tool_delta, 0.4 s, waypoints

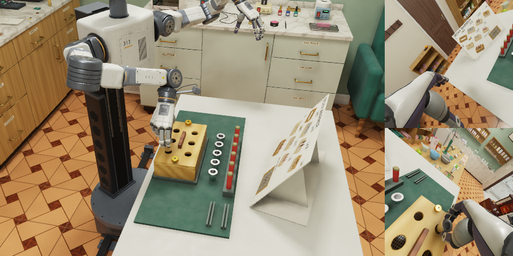R -75 811 1054, 0 100 0, -18 0 -98, 28, tips 15 26 124, 23 69 125, 6 68 125, -10 43 56, -22 42 51. L 254 617 1590, 0 100 0, -78 0 62, 96, tips 15 12 123, 21 -106 124, 4 -106 125, -13 -107 122, -28 -104 102. Base. Camera 1810, 1 58 81, 100 -2 0

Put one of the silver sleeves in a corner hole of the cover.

R500497510500500502486t502515496i499492498m500492497r500499500l501499501 L500500501
